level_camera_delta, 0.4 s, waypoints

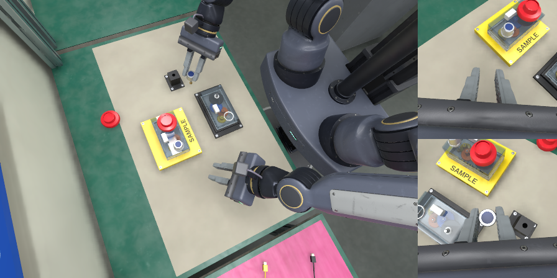R -12 563 380, -28 81 -52, -88 -1 47, 24. L 61 565 88, -62 74 25, 37 0 93, 23. Camera 687, 7 95 30, 100 -7 0

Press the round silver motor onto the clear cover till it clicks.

R613499409499455500476 L500500500
